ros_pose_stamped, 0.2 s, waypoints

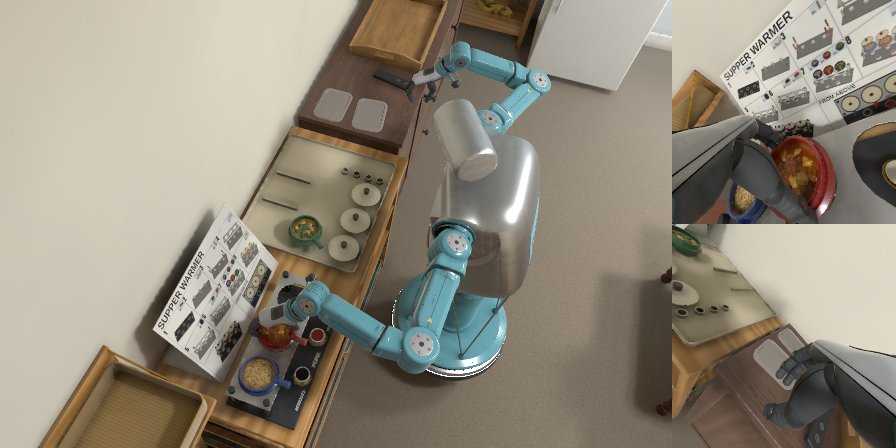R 355 -438 178, 0 0 -100, 99 16 0, 37, tips 15 21 124, 24 73 125, 7 73 125. L 503 546 138, 0 0 -100, -90 -43 0, 94, tips 14 11 123, 22 -98 126, 4 -97 125. Base. Camera 172 1103 1579, 17 -54 -82, -94 -33 3
right_pose: {position: {x: 0.3552, y: -0.4379, z: 0.1779}, orientation: {x: 0.646, y: 0.763, z: 0.000, w: 0.001}}
right_gripper: {position: 0.0372}
right_thumb: {thumb_x: 0.0153, thumb_y: 0.0207, thumb_z: 0.1242}
right_index: {index_x: 0.0240, index_y: 0.0728, index_z: 0.1250}
right_middle: {middle_x: 0.0068, middle_y: 0.0730, middle_z: 0.1251}
left_pose: {position: {x: 0.5029, y: 0.5461, z: 0.1380}, orientation: {x: 0.845, y: -0.535, z: 0.002, w: 0.001}}
left_gripper: {position: 0.0935}
left_thumb: {thumb_x: 0.0138, thumb_y: 0.0109, thumb_z: 0.1233}
left_index: {index_x: 0.0218, index_y: -0.0981, index_z: 0.1261}
left_middle: {middle_x: 0.0041, middle_y: -0.0972, middle_z: 0.1253}
base: {forward: 0.0000, left: 0.0000, turn_left: 0.000}

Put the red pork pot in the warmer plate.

right_pose: {position: {x: 0.3551, y: -0.4381, z: 0.1778}, orientation: {x: 0.646, y: 0.763, z: 0.000, w: 0.001}}
right_gripper: {position: 0.0374}
right_thumb: {thumb_x: 0.0154, thumb_y: 0.0205, thumb_z: 0.1242}
right_index: {index_x: 0.0240, index_y: 0.0730, index_z: 0.1251}
left_pose: {position: {x: 0.5029, y: 0.5462, z: 0.1338}, orientation: {x: 0.845, y: -0.535, z: 0.002, w: 0.001}}
left_gripper: {position: 0.0784}
left_thumb: {thumb_x: 0.0133, thumb_y: -0.0211, thumb_z: 0.1274}
left_index: {index_x: 0.0209, index_y: -0.0812, index_z: 0.1280}
left_middle: {middle_x: 0.0039, middle_y: -0.0826, middle_z: 0.1243}
